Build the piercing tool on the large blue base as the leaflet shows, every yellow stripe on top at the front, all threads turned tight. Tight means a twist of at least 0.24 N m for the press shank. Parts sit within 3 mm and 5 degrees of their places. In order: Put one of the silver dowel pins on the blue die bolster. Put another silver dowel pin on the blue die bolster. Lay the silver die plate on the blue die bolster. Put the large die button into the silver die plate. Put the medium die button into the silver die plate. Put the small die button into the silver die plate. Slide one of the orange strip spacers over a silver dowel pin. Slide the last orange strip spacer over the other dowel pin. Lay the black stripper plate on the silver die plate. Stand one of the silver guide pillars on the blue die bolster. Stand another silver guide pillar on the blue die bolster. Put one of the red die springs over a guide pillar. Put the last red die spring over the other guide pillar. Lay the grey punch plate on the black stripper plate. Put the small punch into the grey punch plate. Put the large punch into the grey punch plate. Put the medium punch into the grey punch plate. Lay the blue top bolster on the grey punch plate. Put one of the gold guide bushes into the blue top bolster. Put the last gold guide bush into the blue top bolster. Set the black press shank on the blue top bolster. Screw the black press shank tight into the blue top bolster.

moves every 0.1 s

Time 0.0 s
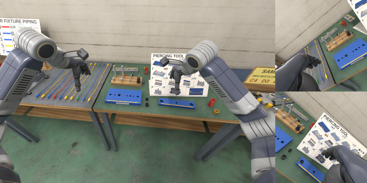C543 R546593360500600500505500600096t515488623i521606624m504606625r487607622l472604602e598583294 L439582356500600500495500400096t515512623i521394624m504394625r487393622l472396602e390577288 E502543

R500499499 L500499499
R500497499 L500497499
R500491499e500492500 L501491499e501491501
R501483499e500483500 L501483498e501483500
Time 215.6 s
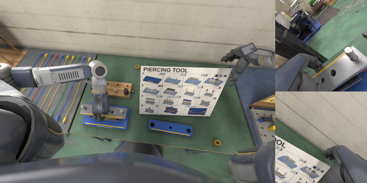C562 R589591321500600500515500599096t515488623i521606624m504606625r487607622l472604602e618591247 L455648300506600499512500599054t515489625i524421625m507421626r490457556l478458551e393574299 E508562

L500491499t500502500i500496500m500496500
L500484499t500507499i500493500m500493500r500501502l500501501
L500473499500500502500t500508500i500492500m500492500r500500504l501503503e500485505
L500466499500500505500t500505500r500501504l501502505e501479509
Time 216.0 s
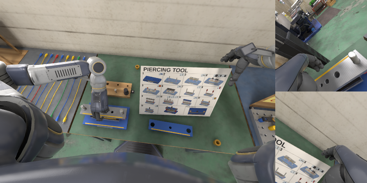C562 R589591321500600500515500599096t515488623i521606624m504606625r487607622l472604602e618591247 L455640300505600499512500599067t515495624i524414625m507414626r490458558l478460552e392570300 E508562

L500476499501500504500t500501500m499497500r500503504e504485508
L500489499501500502500r500502504l500500502
L500496499500500501500r500501504l500500502
Lr500500504
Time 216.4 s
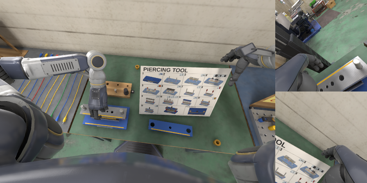C562 R589591321500600500515500599096t515488623i521606624m504606625r487607622l472604602e618591247 L455634300501600500512500599070t515496624i524411625m506411626r490460563l478461556e393566302 E508562

Lr500500502l501500502
Lr500500502
Ll500500502 B499500500
Ll500500502 B493500500
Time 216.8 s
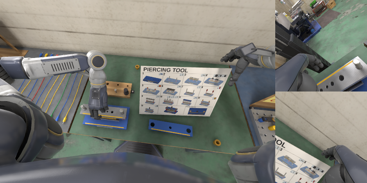C562 R589591321500600500515500599096t515488623i521606624m504606625r487607622l472604602e618591246 L455634300500600500512500599070t515496624i524411625m506411626r490460566l479461558e393566302 E508562

B481500500
B467500500
B455500500
B446500501
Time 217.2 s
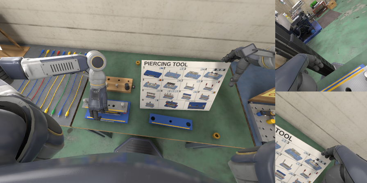C562 R588592320500600499515501599096t515488623i521606624m504606625r487607622l472604602e618591244 L455634298500600500512500599070t515496624i524411625m506411626r490460566l478461560e392566299 E508562

B441500501
B440500501
B441500500
L500501503 B446500500
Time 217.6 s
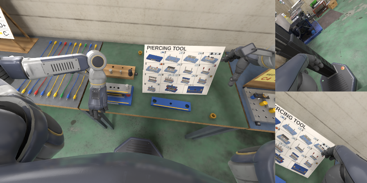C562 R589591321500600500515500599096t515488623i521606624m504606625r487607622l472604602e619591247 L455634300500600500512500599070t515496624i524411625m506411626r490460566l478461560e393566303 E508562

B454500500
B464500501
B476500500
B489500500
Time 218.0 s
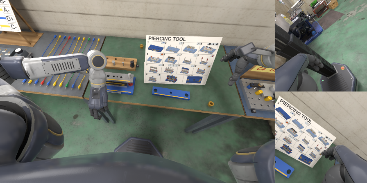C562 R589591322500600500515500599096t515488623i521606624m504606625r487607622l472604602e619591249 L455634301500600500512500599070t515496624i524411625m506411626r490460566l478461560e393566304 E508562

hold
hold
hold
hold
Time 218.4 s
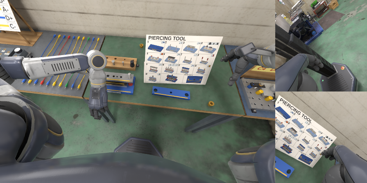C562 R589592321500600499515501599096t515488623i521606624m504606625r487607622l472604602e618591246 L455634300500600500512500599070t515496624i524411625m506411626r490460566l478461560e393566301 E508562

hold
hold
hold
hold
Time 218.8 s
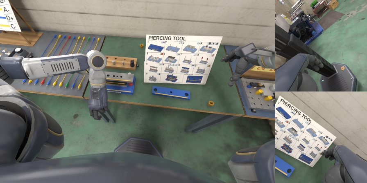C562 R589591321500600500515500599096t515488623i521606624m504606625r487607622l472604602e618591247 L455634300500600500512500599070t515496624i524411625m506411626r490460566l478461560e393566302 E508562

R500500500 L501500507t500495500i499504500m500503500
L503501514500498500500t500487500i499512500m500512500
L505502524500494500500t500487500i500512500
L507502534500490500500t500494500i500506500m500507500e509502510
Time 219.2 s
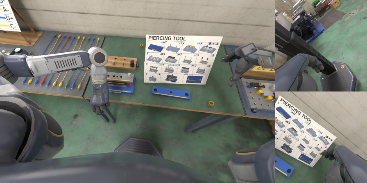C562 R589591321500600500515500599096t515488623i521606624m504606625r487607622l472604602e618591246 L457634306500600500508500600051t515486624i523421625m506420626r490460566l478461560e395567304 E508562

L509503542500481500500t500493500i500503500m500503499r500500499l500500499e510502510
L510504546501472500500t500499500i500503500m500504500r500500499l501500500e508505507
L509504546501466500500t500497500r500501500e504508502
L508503543501462500500t500491499i500506499m500506499r500500499l500500499e502508500
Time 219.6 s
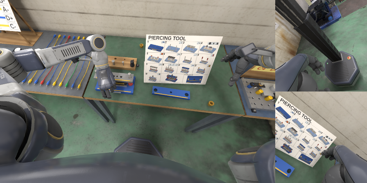C562 R589591321500600500515500599096t515488623i521606624m504606625r487607622l472604602e618591246 L461636326500600500469500595042t515482624i524425625m506425626r490460566l479461559e399569307 E508562

L508502542501461500500t500499500i500501500m500501500r500500501l500500501e501507499
L508503542501461500500l500500501e502509499
L509503542501461500500r500500501l500500501e502508499
L509503542501460500500e501505499
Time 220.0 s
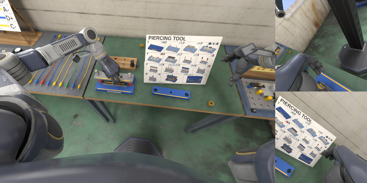C562 R589591321500600500515500599096t515488623i521606624m504606625r487607622l472604602e618591246 L465637345500600500421500562039t515480624i524426625m506426625r490460567l479461560e400572307 E508562

L509503543501460499500m500499500e502504501
L509503543501460499500e502504501
L509503542501460500500e503502502
L509502542501461500500e505499505
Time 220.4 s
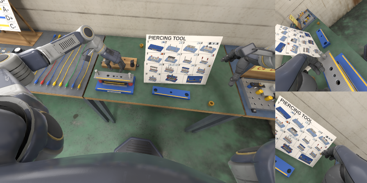C562 R589591321500600500515500599096t515488623i521606624m504606625r487607622l472604602e618591246 L469639364500600499400500506040t515481624i524426625m506426625r490460567l478461560e401573307 E508562

L509503543501461500500e508497508
L509505544501463500500e513496512
L510509543501469500500e520498516
L509514540501476500500e525503517
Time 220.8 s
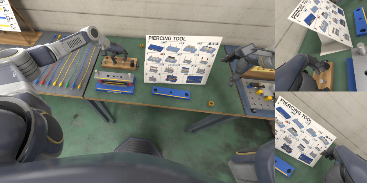C562 R589591321500600500515500599096t515488623i521606624m504606625r487607622l472604602e618591246 L473642384500600499411499454040t515481624i524426625m506425625r490460567l478461560e407572313 E508562

L507518530501485500500e524508513
L504521519502492500500e520511509
L502518509
L500513501
